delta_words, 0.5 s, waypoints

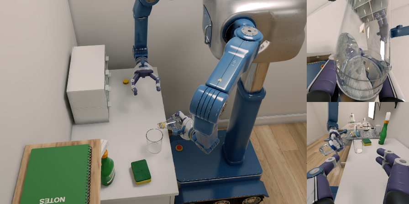R -33 977 1045, 15 22 -96, -99 0 -16, 90, tips 0 -54 146, 12 53 146, -12 53 147. L 85 1039 919, -52 31 79, 13 -89 44, 0, tips 0 6 142, 12 2 142, -12 1 142. Camera 1124, 0 71 70, 100 0 0

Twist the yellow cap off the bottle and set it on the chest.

R right 0 tipaway 0 open 1t500499499i500501500m500501500 L right 1 tipaway 0t500473482i500517490m500518490
